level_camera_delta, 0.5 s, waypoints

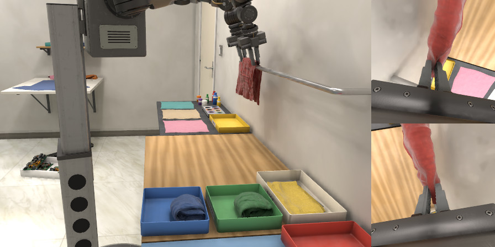R 308 115 1389, 27 95 15, 95 -28 10, 11. L 288 115 1571, 28 96 -2, -96 28 -11, 8. Base. Camera 537, 0 28 96, 100 -1 0

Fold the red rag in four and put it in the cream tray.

R498494499500500500494 L497495500500500500499 B500500500
